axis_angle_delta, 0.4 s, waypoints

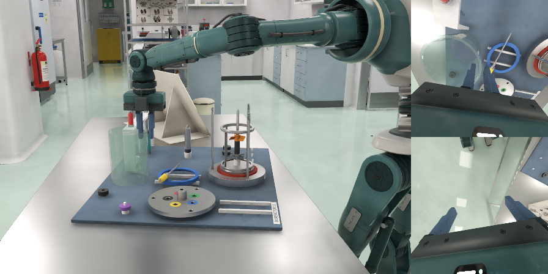R 407 -88 378, 0 0 -100, 0 100 0, 110. L 354 683 150, 0 0 -100, -59 -81 0, 19. Base. Camera -744 1142 474, 83 -49 -27, -51 -86 0

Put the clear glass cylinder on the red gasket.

right position: 0.0 0.0 0.0
left position: 0.0 0.0 0.1; gripper: 0.2
base: 0.0 0.0 0.0
